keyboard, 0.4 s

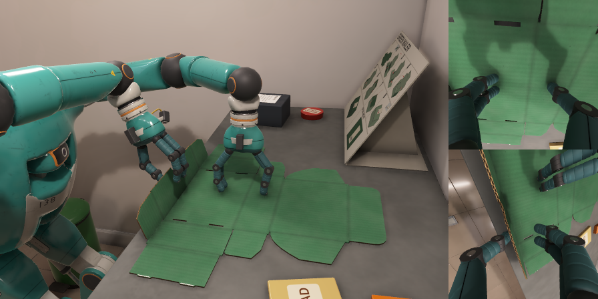R -146 396 685, 38 90 -20, 80 -43 -41, 36, tips 0 -27 146, 12 26 147, -12 26 147. L 13 450 712, -7 99 -15, 96 2 -28, 80, tips 0 49 146, 12 -48 146, -12 -48 147. Base. Camera 1321, -3 44 90, 100 7 0

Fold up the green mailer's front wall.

R> d42 f4 s12 x17 L> z2
